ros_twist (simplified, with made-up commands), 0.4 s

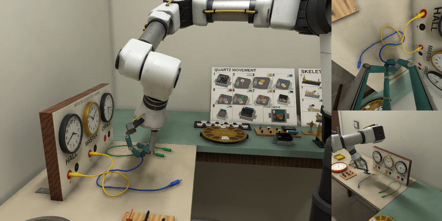R 497 -149 97, 23 -42 -88, 42 -77 48, 15, tips 0 28 181, 6 3 199, -6 2 199. Camera 405 567 433, 3 -96 -27, -100 -3 0

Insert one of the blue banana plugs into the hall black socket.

twist: {linear: {x: 0.070, y: 0.014, z: -0.009}, angular: {x: 0.00, y: -0.02, z: 0.99}}
gripper: {position: 0.032}
thumb: {thumb_x: 0.000, thumb_y: 0.000, thumb_z: 0.000}
index: {index_x: 0.000, index_y: 0.000, index_z: 0.000}
middle: {middle_x: 0.000, middle_y: 0.000, middle_z: 0.000}
